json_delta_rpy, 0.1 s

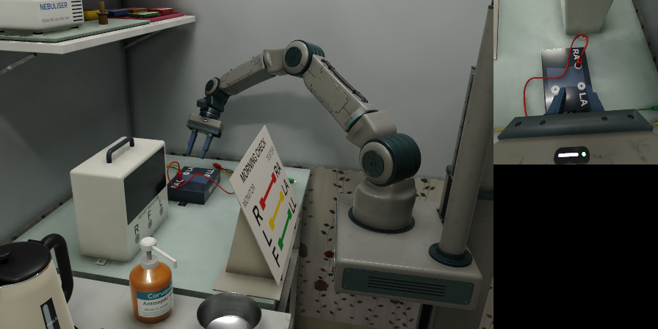R 629 -261 112, 20 54 -82, 98 -12 16, 38. Base. Camera 217 1084 645, 16 -91 -38, -98 -19 2

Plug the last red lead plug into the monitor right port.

{"arm": {"position": {"x": -3.0, "y": -8.2, "z": 1.8}, "rotation": {"roll": -2.9, "pitch": -0.5, "yaw": 2.6}}}
